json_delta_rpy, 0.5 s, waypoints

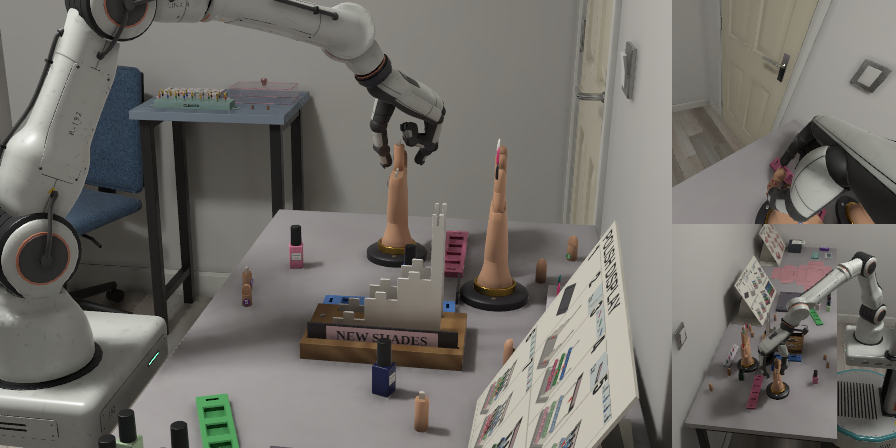R 522 549 176, -11 24 -97, 90 43 1, 24, tips 21 34 177, 22 99 179, 9 60 102, -14 59 89, -31 57 80. Base. Camera 696 -1104 627, -17 93 -33, 98 18 -1

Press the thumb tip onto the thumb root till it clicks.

{"arm": {"position": {"x": 1.1, "y": 0.0, "z": 20.4}, "rotation": {"roll": -2.4, "pitch": -1.2, "yaw": 0.5}, "thumb": {"thumb_x": -0.2, "thumb_y": 0.2, "thumb_z": 0.0}, "index": {"index_x": -0.1, "index_y": -0.3, "index_z": 0.0}, "middle": {"middle_x": 0.1, "middle_y": 0.8, "middle_z": 2.8}, "ring": {"ring_x": 0.0, "ring_y": -1.0, "ring_z": 3.3}, "little": {"little_x": 0.3, "little_y": 0.0, "little_z": 2.9}}, "base": {"forward": 0.0, "left": 0.1, "turn_left": 0.0}}
